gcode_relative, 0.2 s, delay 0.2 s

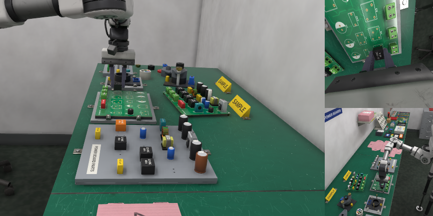R 614 252 40, 0 0 -100, -100 1 0, 26. Base. Camera 620 -818 342, 14 93 -34, 99 -12 7

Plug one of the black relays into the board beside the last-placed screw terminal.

G91 G1 X0.9 Y-0.2 Z-5.3 A0.0 B0.0 C0.0 S0.0
